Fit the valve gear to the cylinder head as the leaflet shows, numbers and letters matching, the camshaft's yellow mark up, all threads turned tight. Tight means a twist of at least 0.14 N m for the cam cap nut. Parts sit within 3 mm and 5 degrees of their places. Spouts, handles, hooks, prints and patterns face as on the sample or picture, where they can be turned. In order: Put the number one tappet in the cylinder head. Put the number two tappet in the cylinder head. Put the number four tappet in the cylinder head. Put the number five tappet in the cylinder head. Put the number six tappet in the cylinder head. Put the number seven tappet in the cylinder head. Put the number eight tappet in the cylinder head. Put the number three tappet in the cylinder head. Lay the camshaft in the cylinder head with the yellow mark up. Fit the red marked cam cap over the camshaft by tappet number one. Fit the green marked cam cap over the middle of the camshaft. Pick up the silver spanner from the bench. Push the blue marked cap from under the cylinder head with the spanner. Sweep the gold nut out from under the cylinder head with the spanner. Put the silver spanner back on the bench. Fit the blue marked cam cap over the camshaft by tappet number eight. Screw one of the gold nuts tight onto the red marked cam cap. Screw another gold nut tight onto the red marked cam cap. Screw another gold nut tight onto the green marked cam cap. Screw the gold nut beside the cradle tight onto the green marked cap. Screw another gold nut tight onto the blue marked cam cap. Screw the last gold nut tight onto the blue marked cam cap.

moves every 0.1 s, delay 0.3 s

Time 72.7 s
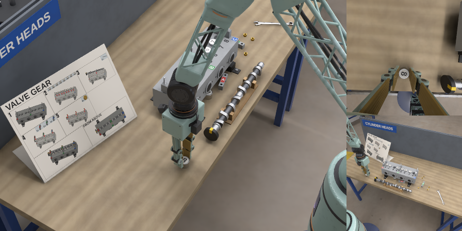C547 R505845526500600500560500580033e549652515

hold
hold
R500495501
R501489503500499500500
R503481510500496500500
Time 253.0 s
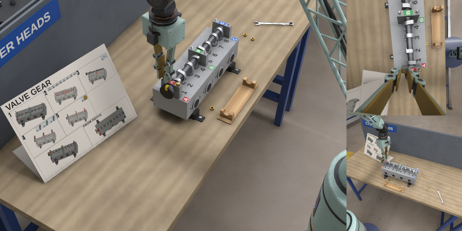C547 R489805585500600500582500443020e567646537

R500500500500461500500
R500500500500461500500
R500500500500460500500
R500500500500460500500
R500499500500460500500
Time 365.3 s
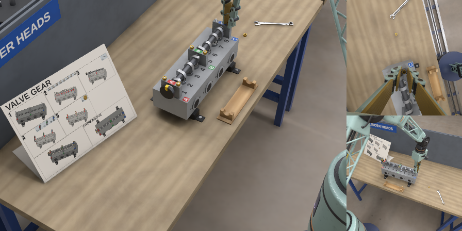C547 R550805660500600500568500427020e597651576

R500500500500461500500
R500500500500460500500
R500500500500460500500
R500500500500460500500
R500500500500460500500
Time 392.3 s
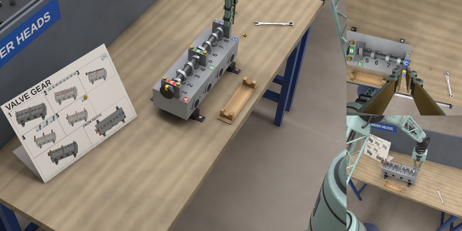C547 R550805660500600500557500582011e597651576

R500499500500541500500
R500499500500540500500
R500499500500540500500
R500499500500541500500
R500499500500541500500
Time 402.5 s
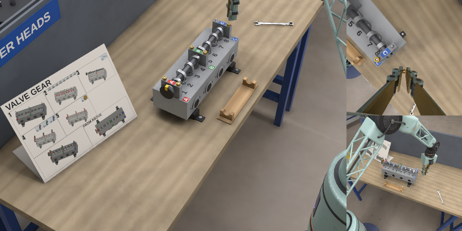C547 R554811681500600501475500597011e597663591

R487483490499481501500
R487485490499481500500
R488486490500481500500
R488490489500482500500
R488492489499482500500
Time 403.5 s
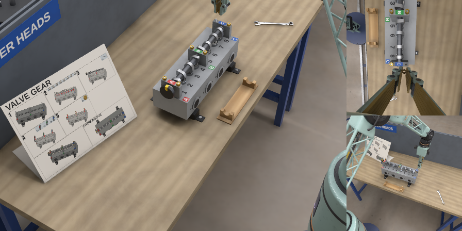C547 R541797670500600500417500555011e593656580

R498509498
R500505500500500501500
hold
hold
R500500500
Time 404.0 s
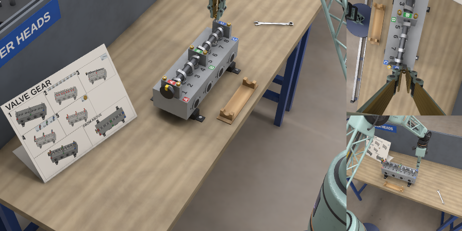C547 R538801668500600500411500545011e591657580

R500501500
R500503499
R500504498
R500505499
R500504500
R500505500
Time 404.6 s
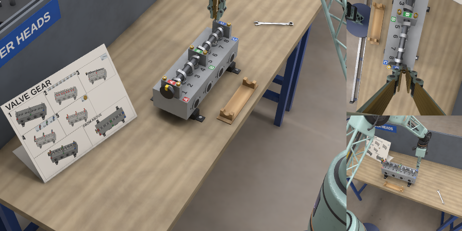C547 R538802668500600500411500545011e591657581

R500504500500502500500
R500504500500516500500
R500504500500532500500
R500504500500539500500
R500504500500540500500
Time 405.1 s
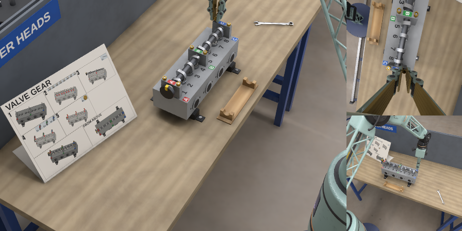C547 R538803667500600500413500549011e590658581

R500504500500540500500
R500504500500540500500
R500504500500539500500
R500504500500540500500
R500504500500540500500
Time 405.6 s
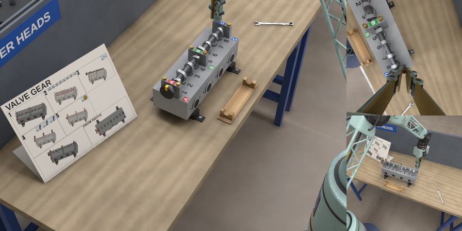C547 R538803667500600500468500595011e590658581

R500504500500540500500
R500504500500540500500
R500504500500540500500
R500504500500540500500
R500504500500540500500
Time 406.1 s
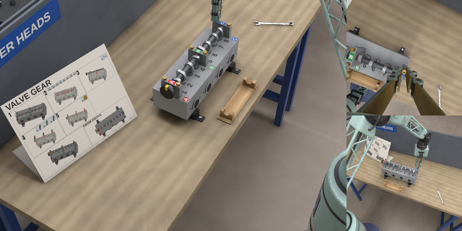C547 R538804668500600500541500591011e590658581

R500504500500539500500
R500504500500539500500
R500504500500540500500
R500504500500540500500
R500504500500540500500
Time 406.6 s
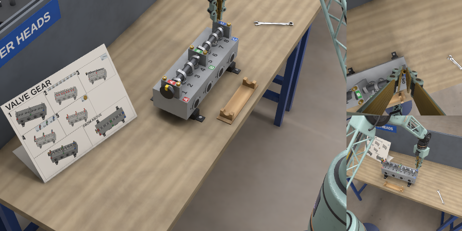C547 R538804668500600500592500539011e590658581

R500504500500540500500
R500504500500540500500
R500504500500540500500
R500504500500540500500
R500504500500540500500
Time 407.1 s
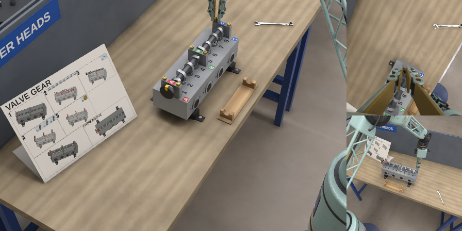C547 R538804668500600500594500465011e590658581

R500504500500540500500
R500504500500540500500
R500504500500540500500
R500504500500540500500
R500504500500540500500
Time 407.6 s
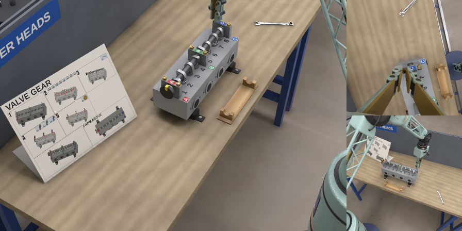C547 R538804668500600500544500410011e590658581

R500504500500540500500
R500504500500540500500
R500504500500539500500
R500504500500539500500
R500504500500533500500
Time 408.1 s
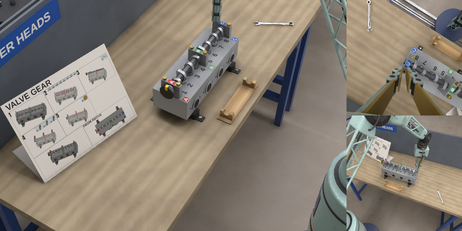C547 R538804668500600500471500404011e590658581

R500504500500517500500
hold
hold
R500504500500498500510
R500504500500492500508
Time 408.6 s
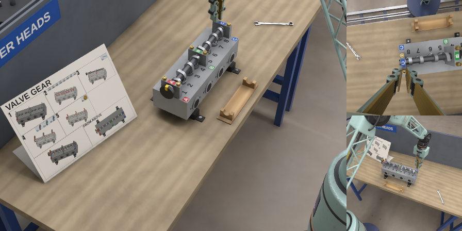C547 R538804667500600500427500431011e590658581

R500504500500479500500
R500503500500467500500
R500499500500461500500
R500499500500459500500
R500500500500460500500
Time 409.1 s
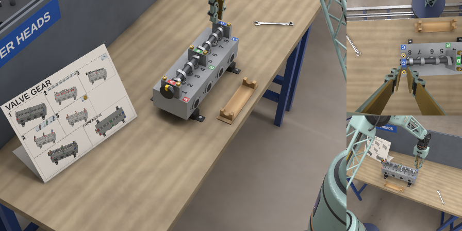C547 R538805667500600500439500421020e590658581

R500500500500460500500
R500500500500460500500
R500500500500461500500
R500500500500460500500
R500500500500460500500
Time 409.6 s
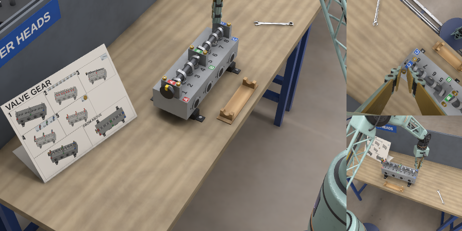C547 R538805667500600500518500402020e590658581

R500500500500461500500
R500500500500461500500
R500500500500460500500
R500500500500460500500
R500500500500461500500
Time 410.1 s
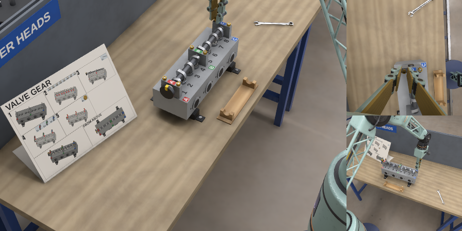C547 R538805667500600500581500441020e590658581

R500500500500461500500
R500500500500460500500
R500500500500460500500
R500500500500460500500
R500500500500460500500
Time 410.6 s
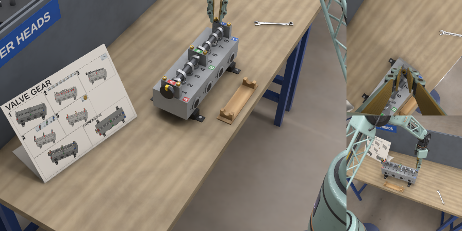C547 R538804667500600500599500513020e590658581

R500500500500460500500
R500500500500461500500
R500500500500461500500
R500500501500460500500
R500500501500460500500
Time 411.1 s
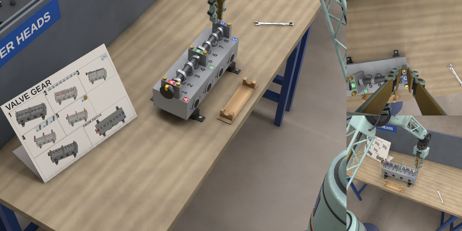C547 R538804667500600500562500578020e590658581

R500500500500460500500
R500500500500461500500
R500500500500461500500
R500500500500460500500
R500499500500460500500
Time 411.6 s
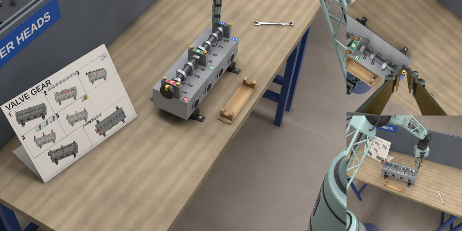C547 R538804668500600500491500600020e590658582

R500499500500461500500
R500500500500460500500
R500500500500460500500
R500500500500467500480
R500500500500480500500
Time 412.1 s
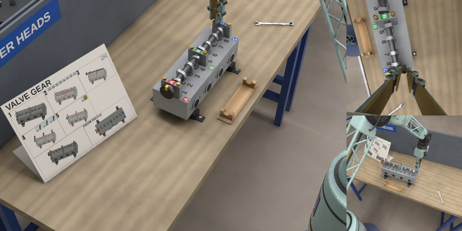C547 R538804668500600500425500566020e590658582

hold
R500500500500502500500
R500500500500512500500
R500500500500527500500
R500500500500537500500
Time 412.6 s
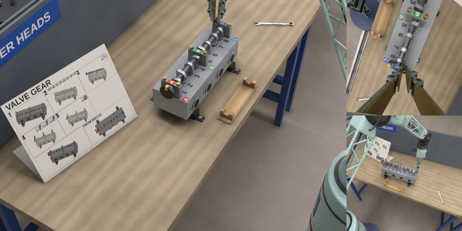C547 R538804668500600500405500531012e590658582

R500500500500540500500
R500500500500540500500
R500500500500540500500
R500500500500540500500
R500500500500540500500
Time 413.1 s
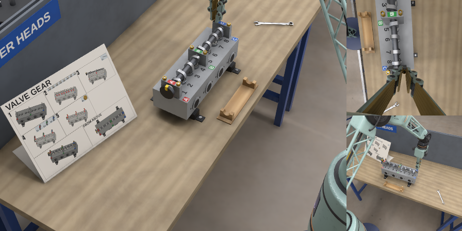C547 R538804668500600500437500578011e590658582

R500500500500540500500
R500500500500540500500
R500500500500541500500
R500500500500540500500
R500500500500540500500
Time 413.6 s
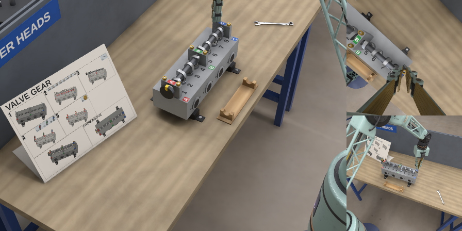C547 R538804668500600500509500600011e590658582

R500500500500540500500
R500500500500540500500
R500500500500540500500
R500500500500540500500
R500500500500540500500
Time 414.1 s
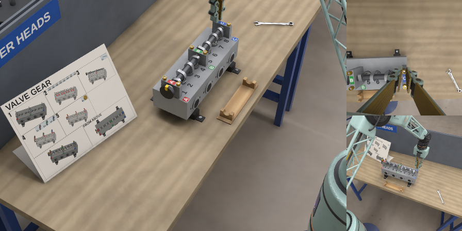C547 R538804668500600500576500565011e590658581

R500500500500540500500
R500500500500540500500
R500500500500540500500
R500500500500540500500
R500500500500540500500
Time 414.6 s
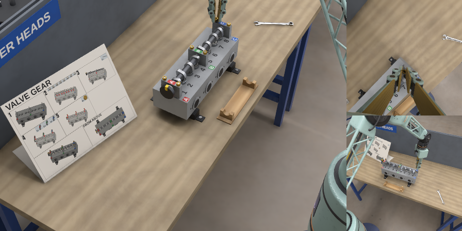C547 R538804667500600500600500493011e590658581

R500500500500540500500
R500500500500540500500
R500500500500540500500
R500500500500540500500
R500500500500540500500
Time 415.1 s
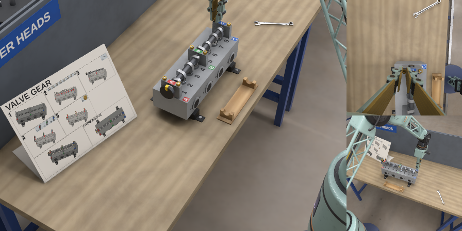C547 R538804667500600500567500426011e590658581

R500500500500540500500
R500500500500540500500
R500500500500541500500
R500500500500541500500
R500500500500540500500
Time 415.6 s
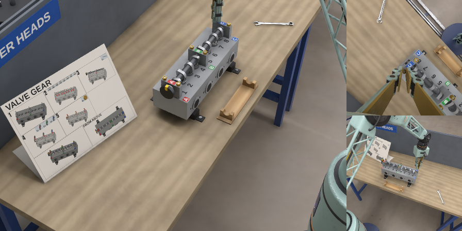C547 R538804668500600500497500400011e590658581

R500500500500539500500
R500500500500526500500
R500500500500510500500
hold
hold
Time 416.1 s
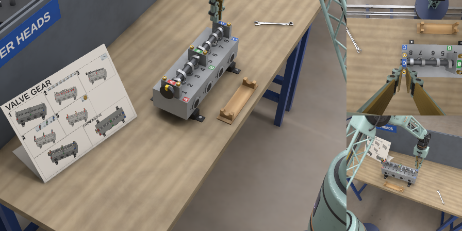C547 R538805668500600500430500429011e590658581

R500500500500497500510
R500500500500492500508
R500500500500479500500
R500500500500466500500
R500500500500461500500
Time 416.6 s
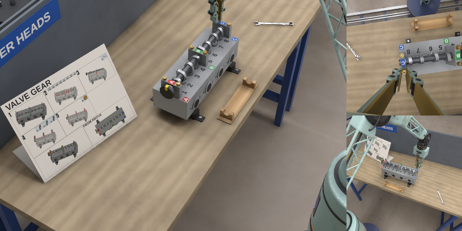C547 R538805668500600500429500429011e590658581

R500500500500460500500
R500500500500460500500
R500500500500460500500
R500500500500460500500
R500500500500461500500
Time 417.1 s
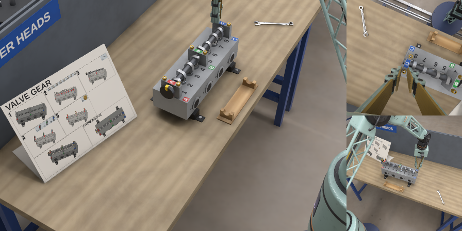C547 R538805668500600500487500401020e590658581

R500500500500461500500
R500500500500460500500
R500500500500460500500
R501500500500460500500
R501500500500461500500
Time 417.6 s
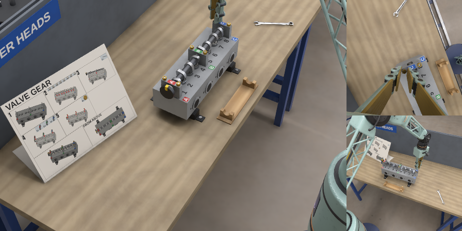C547 R538804668500600500559501419020e590658581

R500500500500461499500
R499500500500460499500
R499500500500460500500
R501500500500461500500
R501500500500460500500
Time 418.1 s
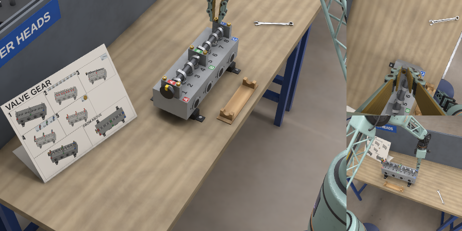C547 R538804668500600500599500483020e590658581

R500500500500460500500
R500500500500460500500
R500500500500460500500
R500500500500461500500
R500500500500461500500
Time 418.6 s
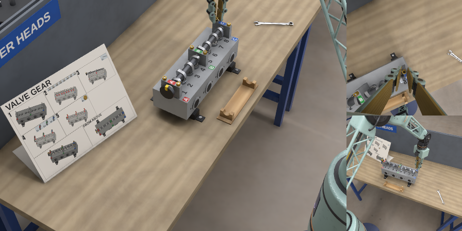C547 R538804668500600500583500556020e590658581

R500500500500460500500
R500500500500460500500
R500500500500461500500
R500500500500460500500
R500500500500460500500
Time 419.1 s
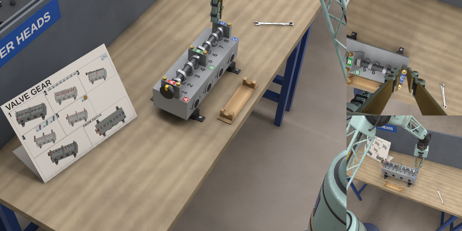C547 R538804668500600500521500598020e590658581

R500499500500461500500
R500499500500460500500
R500500500500460500500
R500500500500460500500
R500500500500460500500
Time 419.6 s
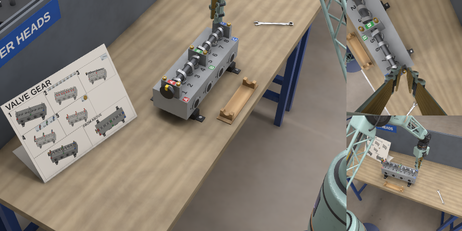C547 R538804667500600500455500589020e590658582

R500500500501467500480
R500500500501480500500
hold
R500500500499502500500
R500500500499512500500
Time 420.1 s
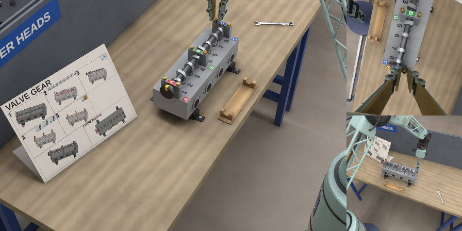C547 R538804668500600500406500533017e590658581

R500500500500527500500
R500500500501537500500
R500500500500540500500
R500500500500540500500
R500500500500540500500
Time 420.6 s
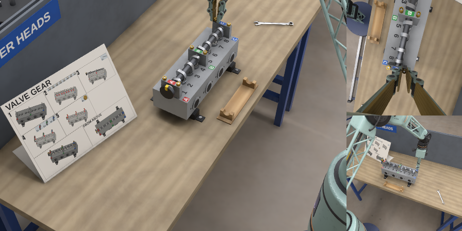C547 R538804668500600500417500555013e590658581

R500500500500540500500
R500500500500540500500
R500500500500540500500
R500500500500540500500
R500500500500541500500
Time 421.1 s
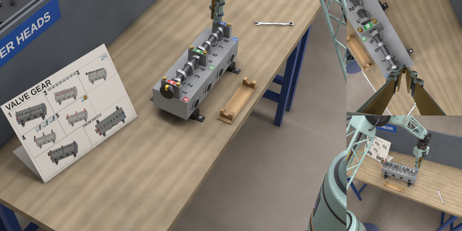C547 R538804668500600500471500596013e590658581

R500500500500540500500
R500500500500540500500
R500500500500540500500
R500500500500540500500
R500500500500540500500
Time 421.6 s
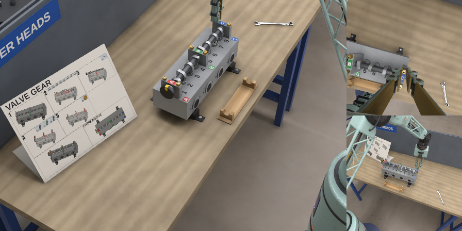C547 R538804668500600500553500585013e590658582

R500500500500540500500
R500500500500540500500
R500500500500540500500
R500500500500540500500
R500500500500540500500
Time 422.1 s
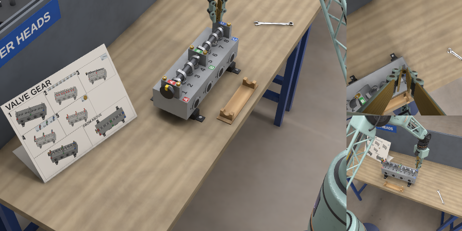C547 R538804668500600500597500524013e590658582

R500500500500540500500
R500500500500540500500
R500500500500540500500
R500500500500540500500
R500500500500541500500
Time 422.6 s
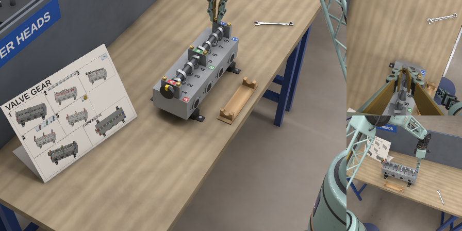C547 R538804668500600500586500450013e590658581

R500500500500540500500
R500500500499540500500
R500500500499540500500
R500500500500540500500
R500500500500540500500
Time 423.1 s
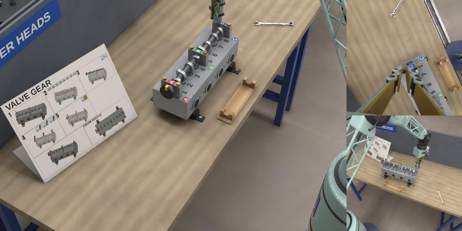C547 R538804668500600501534501406013e590658581

R500500500500540500500
R500500500500540500500
R500500500500539500500
R500500500500526500500
R500500500500510500500
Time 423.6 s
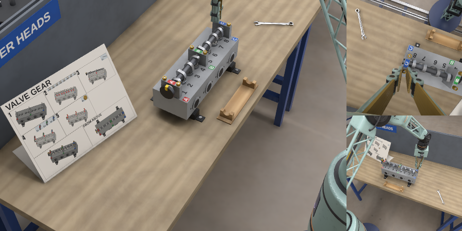C547 R538805668500600500452500412013e590658582

R500500500500502500500
hold
R500500500500500500510
R500500500500497500507
R500500500500494500500
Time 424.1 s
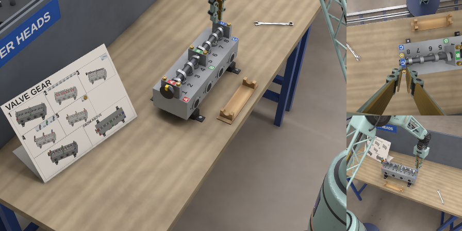C547 R538805668500600500427500432013e590658582

R500500500500482500500
R500500500500468500500
R500500500500462500500
R500500500500461500500
R500500500500460500500
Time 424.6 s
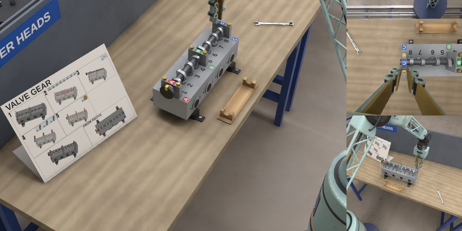C547 R538805668500600500449500414020e590658582

R500500500500460500500
R500500500500461500500
R500500500500461500500
R500500500500460500500
R500500500500460500500
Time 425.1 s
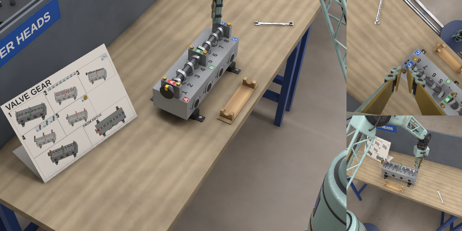C547 R538805668500600500522500402020e590658582

R500500500500461500500
R500500500500461500500
R500500500500461500500
R500500500500460500500
R500500500500460500500
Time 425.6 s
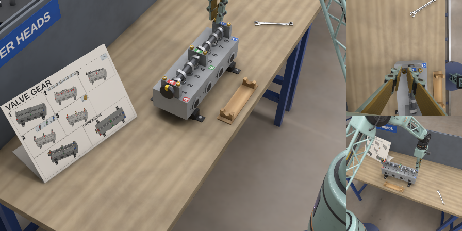C547 R538805668500600500583500444020e590658581

R500500500500460500500
R500500500500461500500
R500500500500461500500
R500500500500461500500
R500500500500461500500
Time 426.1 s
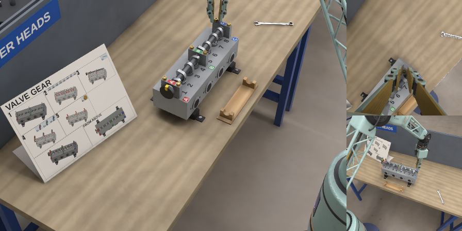C547 R538805668500600500599500516020e590658581

R500500500500460500500
R500500500500460500500
R500500500500460500500
R500500500500461500500
R500499500500461500500
